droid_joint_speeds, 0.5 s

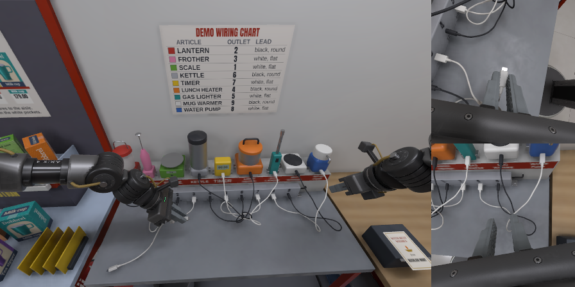R joints 118 73 -120 126 -58 -14 -54, 498 -408 247, 50 12 -86, 24 -97 0, 23. L joints 90 35 -113 108 -34 2 -106, 495 90 132, 3 -57 -82, -100 -6 0, 12. Torso joints 843. Base. Head -3 36. Camera 137 -5 694, 81 -4 -59, -5 -100 0

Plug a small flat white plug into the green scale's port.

[-0.01, 0.00, 0.00, 0.00, 0.01, 0.00, -0.01, 0.79, 0.02, 0.03, 0.08, 0.16, -0.15, -0.78, 1.13, 1.00, 0.003, 0.000, 0.000, 0.000, 0.00, 0.00]
